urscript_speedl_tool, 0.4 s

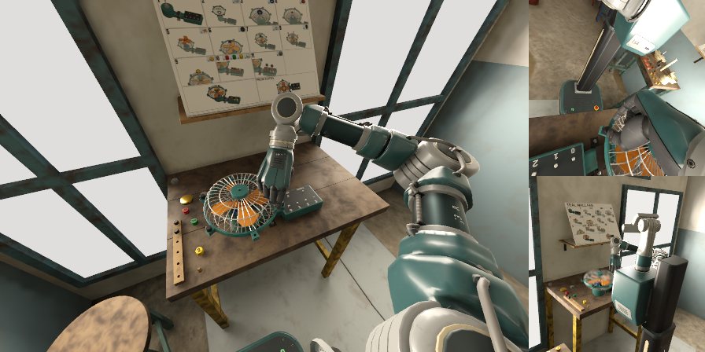R 36 357 311, 0 100 2, -29 2 -96, 9, tips 15 30 124, 15 64 126, 7 44 71, -10 39 64, -21 39 58. Base. Head -21 43. Camera 499, -1 66 75, 100 2 0

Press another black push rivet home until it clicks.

speedl(in_tool([0.004, 0.013, 0.024, -0.01, 0.01, -0.01]), a=5)
rq_move(231)
set_thumb([0.000, 0.000, 0.000])
set_index([0.000, 0.000, 0.000])
set_middle([0.000, -0.001, 0.005])
set_ring([0.000, 0.002, 0.003])
set_little([-0.001, 0.001, 0.002])
set_base([0.000, 0.000, 0.000])
set_head([0.00, 0.00])
